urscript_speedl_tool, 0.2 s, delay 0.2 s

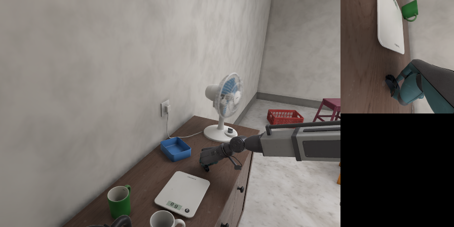R 166 669 869, -7 82 57, -99 0 -13, 0, tips 15 34 121, 17 61 122, 6 33 79, -8 30 72, -17 30 63. Camera 689, -1 41 91, 100 1 0

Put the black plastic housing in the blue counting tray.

speedl(in_tool([-0.086, 0.009, -0.105, -0.12, -0.01, -0.18]), a=5)
rq_move(255)
set_thumb([0.000, 0.000, 0.000])
set_index([0.000, 0.000, 0.000])
set_middle([0.003, -0.002, -0.012])
set_ring([0.001, -0.003, -0.011])
set_little([-0.003, 0.005, -0.008])
